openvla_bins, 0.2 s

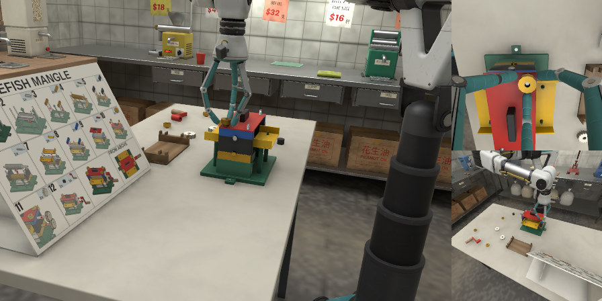R 3 -77 986, -6 94 34, -69 -28 67, 34, tips 0 -23 199, 20 12 200, -20 12 199. Base. Camera 413, 6 -94 -34

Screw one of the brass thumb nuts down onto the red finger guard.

128 128 128 133 43 97 49 128 128 128 128 128 128 128 128 128 128 128 128
